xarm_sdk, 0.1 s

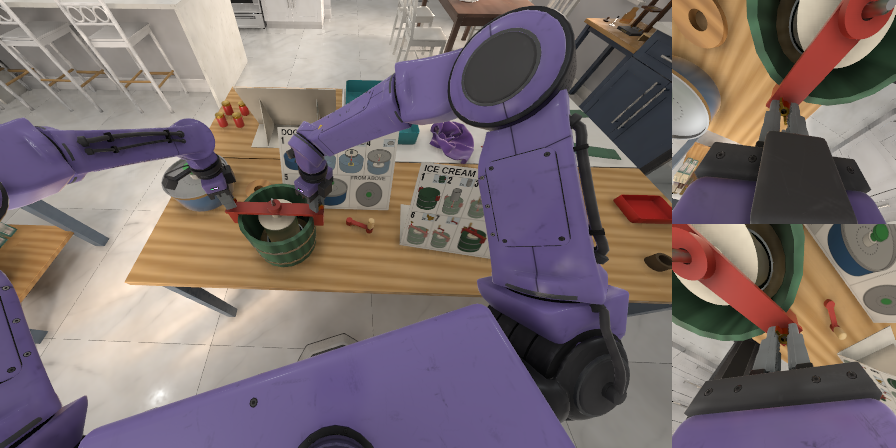R 513 -74 221, 1 1 -100, 59 -81 0, 15. L 589 167 225, 0 1 -100, -99 -13 -1, 15. Base. Head -16 58. Camera 117 -18 738, 52 -15 -84, -28 -96 0
right.set_servo_cartesian([512.7, -73.9, 221.0, 180.0, -0.8, 35.9])
right.set_gripper_position(138)
left.set_servo_cartesian([589.4, 167.4, 225.2, -179.7, 0.4, -82.7])
left.set_gripper_position(132)
base.move(0.0, 0.0, 0.0)
head.move(-16.0, 57.5)

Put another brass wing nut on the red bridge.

right.set_servo_cartesian([510.8, -75.0, 219.9, 180.3, 0.2, 0.4])
right.set_gripper_position(1)
left.set_servo_cartesian([589.3, 166.0, 223.0, -180.2, 0.5, -118.7])
left.set_gripper_position(2)
base.move(-0.2, 0.0, 0.0)
